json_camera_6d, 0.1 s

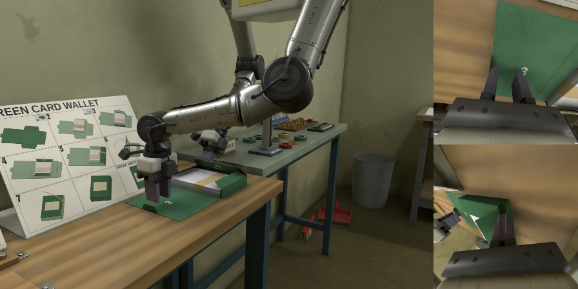R -37 63 1159, -32 91 -26, 47 39 79, 0. L -148 126 884, -1 97 22, 57 -18 80, 29. Base. Camera 363, 1 -97 -23
{"right": {"position": [-0.037, 0.063, 1.159], "rotation": [-0.823, -0.136, 0.551, 0.467, 0.389, 0.794], "gripper": 0.000}, "left": {"position": [-0.148, 0.126, 0.884], "rotation": [-0.824, -0.134, 0.550, 0.566, -0.181, 0.804], "gripper": 0.029}, "base": [0.000, 0.000, 0.000]}

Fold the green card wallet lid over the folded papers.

{"right": {"position": [-0.037, 0.067, 1.159], "rotation": [-0.823, -0.136, 0.551, 0.471, 0.378, 0.797], "gripper": 0.000}, "left": {"position": [-0.148, 0.126, 0.884], "rotation": [-0.824, -0.133, 0.551, 0.567, -0.180, 0.804], "gripper": 0.029}, "base": [0.000, 0.000, 0.000]}
